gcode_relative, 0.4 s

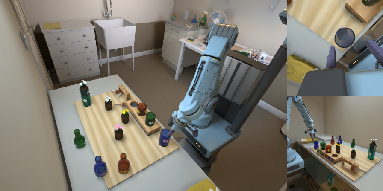R 391 73 138, 23 -20 -95, -66 -75 0, 72. Base. Camera 790 405 762, -44 -65 -62, -85 52 6

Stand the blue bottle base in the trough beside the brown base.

G91 G1 X6.8 Y-2.0 Z-22.9 A0.0 B-0.1 C0.5 S72.0
